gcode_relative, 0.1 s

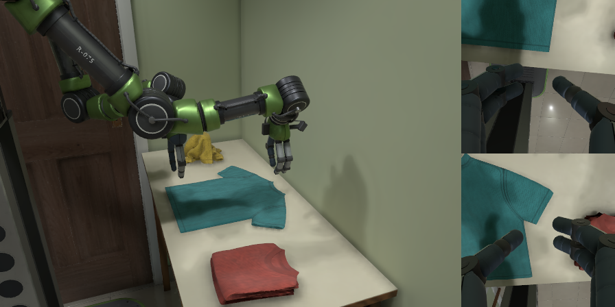R 654 -201 201, 0 0 -100, 0 -100 0, 32, tips 0 -25 145, 12 24 146, -12 24 146. L 383 -121 200, 0 0 -100, 1 -100 0, 31, tips 0 25 146, 12 -24 146, -12 -24 146. Base. Camera 235 -1054 649, 28 87 -40, 95 -32 -2

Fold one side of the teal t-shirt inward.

T1 G91 G1 X-0.4 Y0.1 Z-7.4 A0.0 B0.0 C0.0 S32.3
T2 G91 G1 X-0.4 Y-0.1 Z-7.9 A0.0 B0.0 C0.0 S31.7
